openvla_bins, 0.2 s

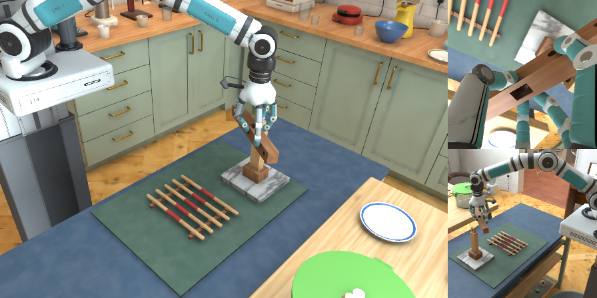R 90 -67 1109, -5 82 57, 94 -15 30, 30, tips 0 -23 146, 69 -24 147, 12 20 148, -12 19 148, -78 -26 147. Base. Camera 857, 5 -82 -57

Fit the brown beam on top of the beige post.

142 97 144 129 98 107 25 128 128 128 128 128 128 128 128 128 128 128 128 128 128 128 128 128 128
